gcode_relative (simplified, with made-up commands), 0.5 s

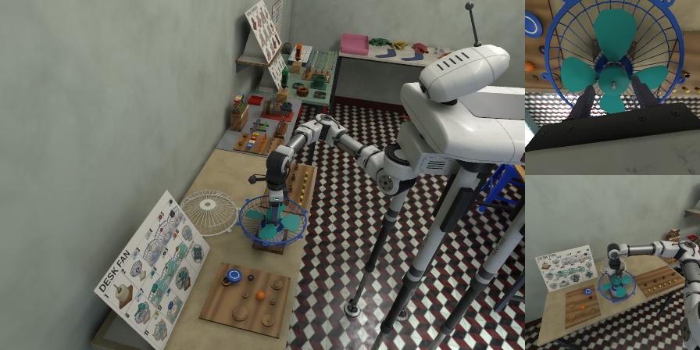R 665 33 162, -1 0 -100, 6 -100 0, 65. Base. Camera 732 970 1044, -1 -79 -61, -100 -2 5

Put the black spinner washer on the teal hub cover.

G91 G1 X28.6 Y76.1 Z45.7
